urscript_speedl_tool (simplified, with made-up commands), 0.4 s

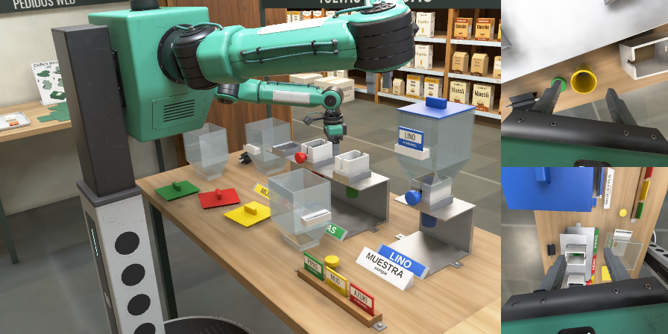R 302 271 1196, 0 100 0, -72 0 -70, 60. L 247 599 1598, 0 100 0, -4 1 100, 72. Base. Camera 710, -3 36 93, 100 8 0

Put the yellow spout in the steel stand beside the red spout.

right: speedl(in_tool([0.000, 0.000, 0.000, 0.00, 0.00, 0.00]), a=5)
right: rq_move(115)
left: speedl(in_tool([-0.004, -0.003, 0.048, 0.00, 0.00, 0.00]), a=5)
left: rq_move(88)
set_base([0.000, 0.000, 0.000])
